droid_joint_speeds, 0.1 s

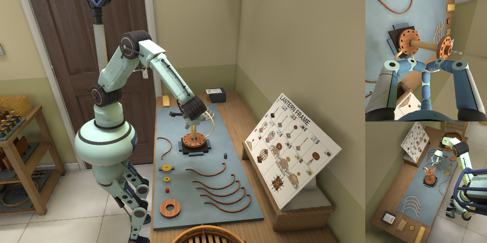R joints 42 34 93 40 88 -111, 410 -173 266, 6 76 -64, 60 49 63, 6, tips 0 -10 131, 9 4 131, -12 6 132. Torso joints 307. Base. Camera 318 -1151 851, 4 85 -52, 100 -7 -5

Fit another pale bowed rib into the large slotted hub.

[-0.15, -0.01, -0.06, -0.08, -0.02, -0.14, 1.00, 0.000, 0.000, 0.000, 0.000, 0.000, 0.000, 0.000, 0.000, 0.000, 0.000, 0.000, 0.000, 0.00]
